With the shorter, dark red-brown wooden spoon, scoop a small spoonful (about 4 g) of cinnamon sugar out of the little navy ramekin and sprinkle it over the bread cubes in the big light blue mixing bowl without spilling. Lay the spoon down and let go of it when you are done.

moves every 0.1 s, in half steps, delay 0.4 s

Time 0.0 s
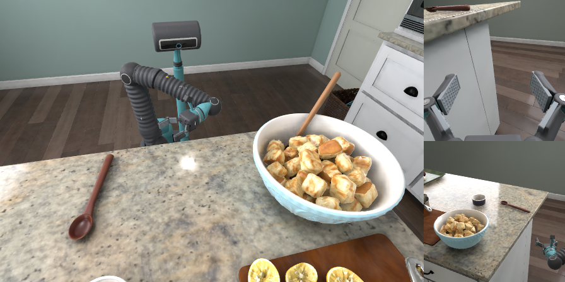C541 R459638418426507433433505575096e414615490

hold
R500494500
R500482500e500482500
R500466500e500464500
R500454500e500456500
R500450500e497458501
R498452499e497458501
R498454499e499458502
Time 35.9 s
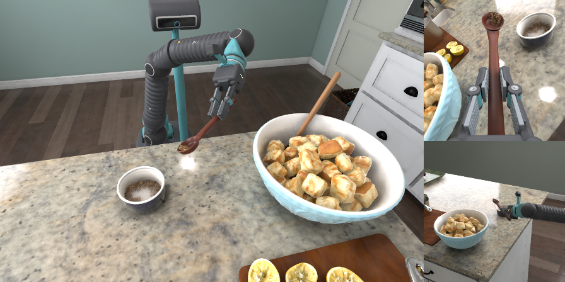C541 R507580372474542413417537542016e448595471

R564480524501470494500
R565486522502470492500
R563488522503470490500
R562488519504472487500
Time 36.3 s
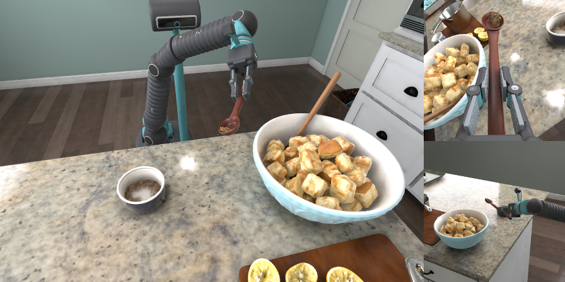C541 R520570378495542410410537522016e451596471

R560490518505472485500
R559490515508472484500
R556488514508474479500
R553490510510474476500
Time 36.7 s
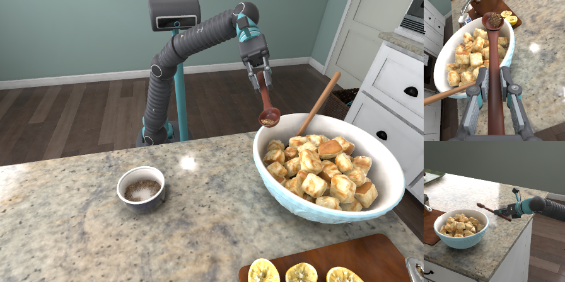C541 R534567383517544412409542504016e454596471

R549490508510474474500
R541492502513474473500
R532492498514476471500
R517490493515480469500
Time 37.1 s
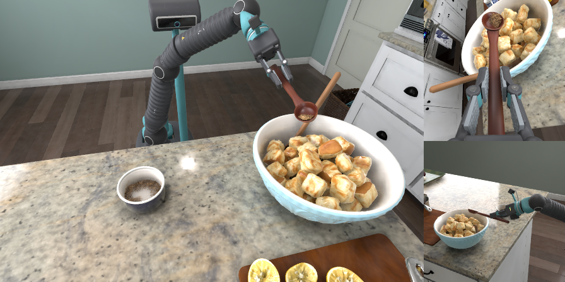C541 R547565387539544419417554489016e456597470

R505492489516484468500
R494496486517488466500
R486498482517492466500
R484498479517494466500
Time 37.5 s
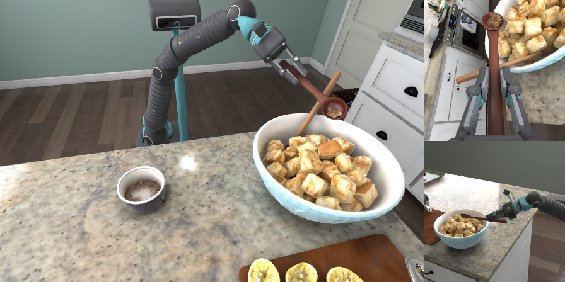C541 R555563387561541432432571482016e455597468

R484498474516496468500
R483498472513496473500
R481498471510496478500
R481500471510498485500
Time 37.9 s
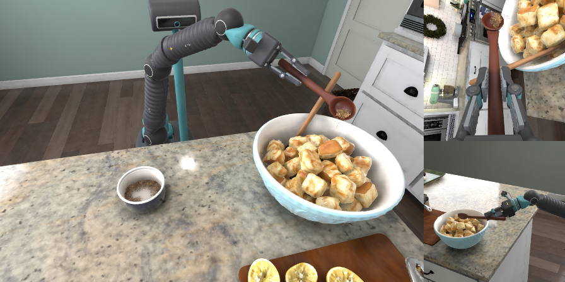C541 R554562384575532442453587486016e448596469

R481500471509498486500
R480502473506498487500
R479500474506498487500
R477498478506498487500
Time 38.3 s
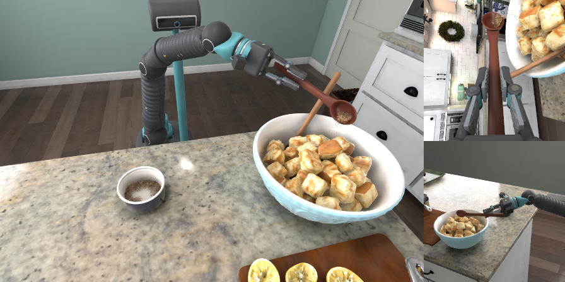C541 R551562378582522447470595494016e444595469

R475500479505498489500
R472500480505498489500
R470500483507498490500
R469500485508498488500
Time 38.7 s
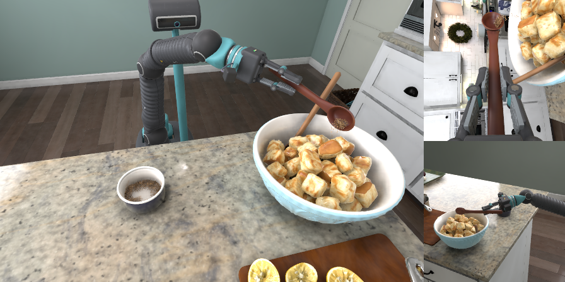C541 R546562372585517450479598499016e442595468

R469498487509498486500
R467500486511498483500
R464500487511498481500
R467500491512496479500
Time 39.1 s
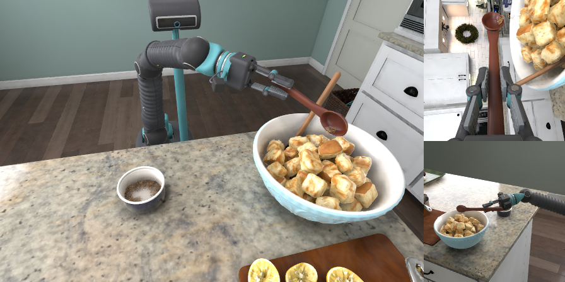C541 R540562368587513452487599503016e440594468

R472500493512496479500
R480500495510498485500
R490500497504498491500
R496502498502500496500
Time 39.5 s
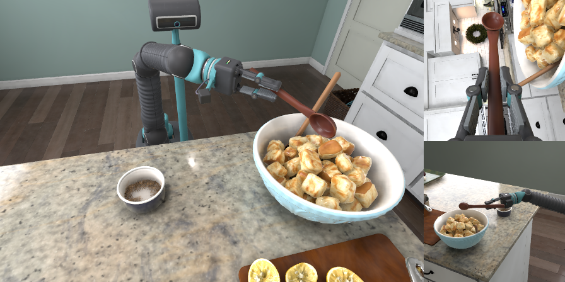C541 R533562366589505454500599511016e437594470

R498500499501500498500
R500498500
hold
hold
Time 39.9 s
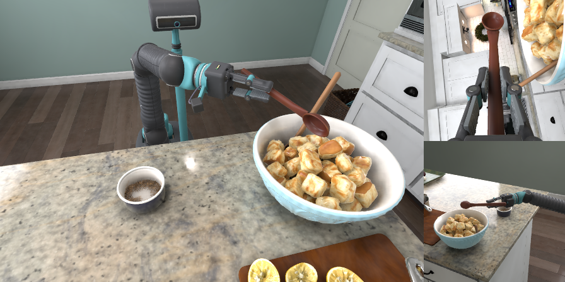C541 R530562365590498456510598516016e435594472

hold
hold
R490498502502502501500
R479496503504506502500
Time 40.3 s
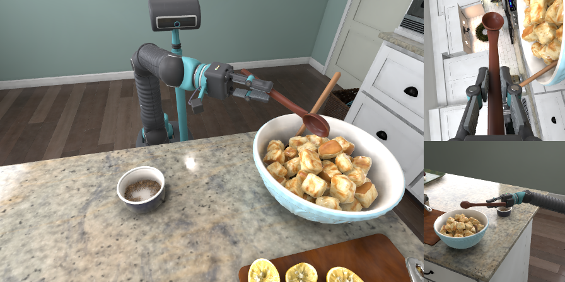C541 R529562364590498456510598517016e435594472

R458492504508510502500
R440490504512514503500
R420488505515520505500
R408490506517522506500
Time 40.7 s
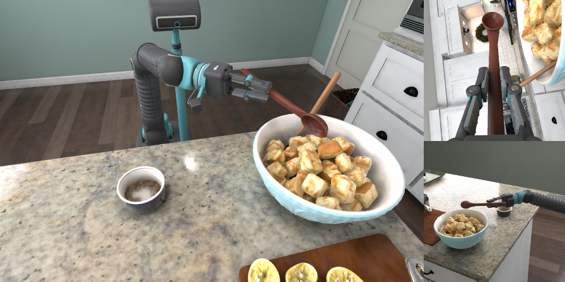C541 R528562365589499455510598518016e435594472

R401494503519524507500
R402500499519524507500
R407516499517524506500
R412532497517524506500
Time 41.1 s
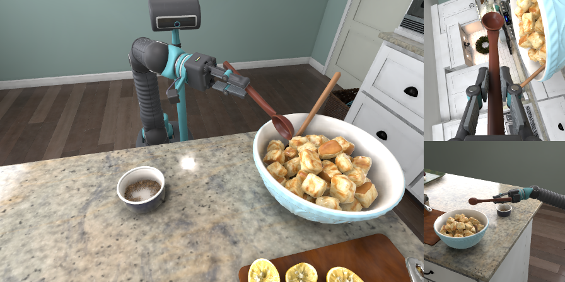C541 R514560366583506445510596525016e431593479

R418544496517522506500
R420546495515520505500
R423544494516520503500
R427540491515520505500
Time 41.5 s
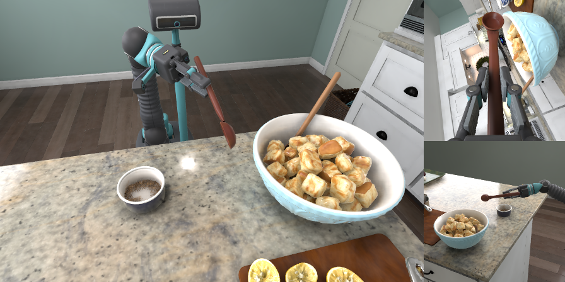C541 R494562366573517433511593536016e427593488

R431538491515518505500
R435538491513516504500
R442532492512516503500
R453526493509512504500
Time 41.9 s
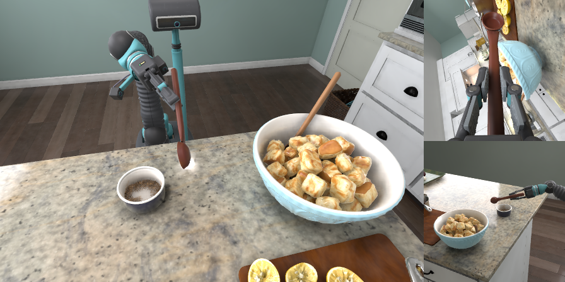C541 R477571365562527426515588544016e427593495

R467518495507508503500
R481512498504506502500
R492504498502504501500
hold
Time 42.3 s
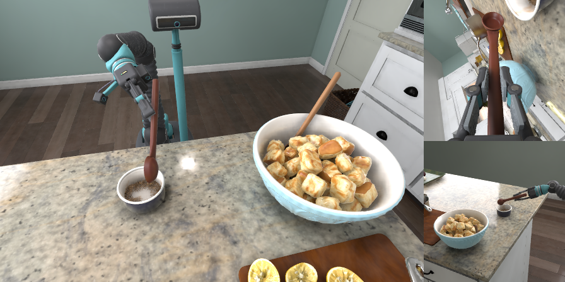C541 R464578364552535422518585550016e427593498

hold
hold
hold
hold
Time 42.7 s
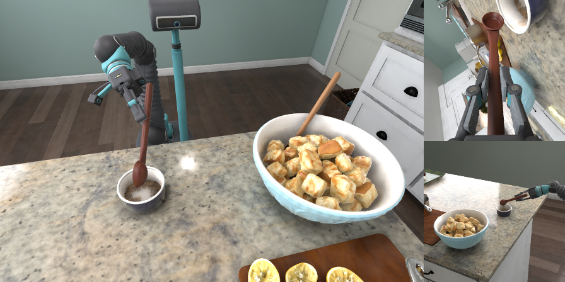C541 R460580363549538421519583552016e428594499

hold
hold
hold
hold
hold
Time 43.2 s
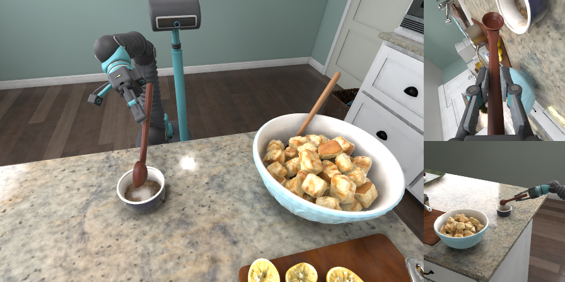C541 R460580363549538421519583552016e428593498

hold
hold
hold
hold
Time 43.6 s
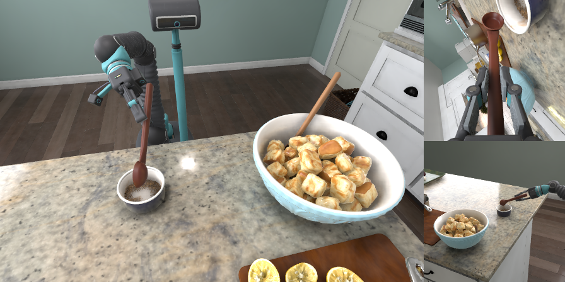C541 R460580363549538421519583552016e428593498

hold
hold
hold
hold
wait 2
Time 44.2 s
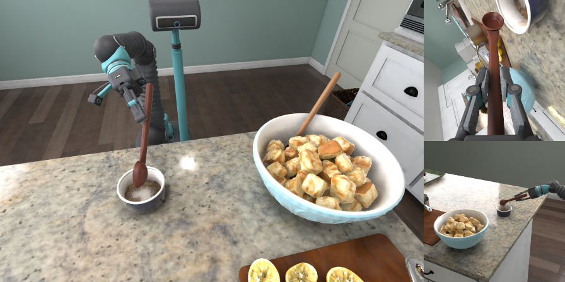C541 R460580363549538421519583552016e428593498

R499506502
R500512504501502498500
R502524505501504498500
R503536504501506498500
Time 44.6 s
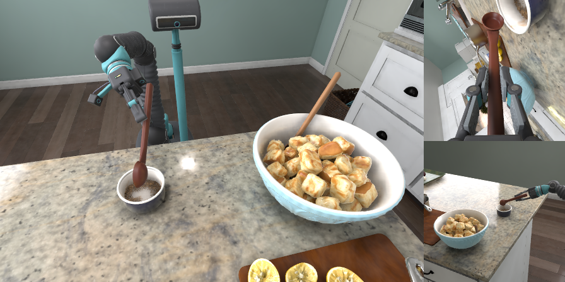C541 R460580363549538421519583552016e428593498

R500544500
R499542497
R500534487500502500500
R500520478
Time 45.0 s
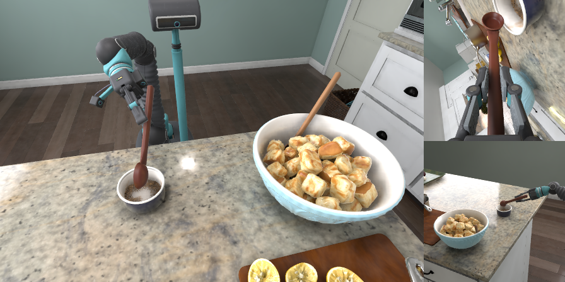C541 R460583364548538421520583552016e428594500

R498508468
R499502462
R499500453
R498498444
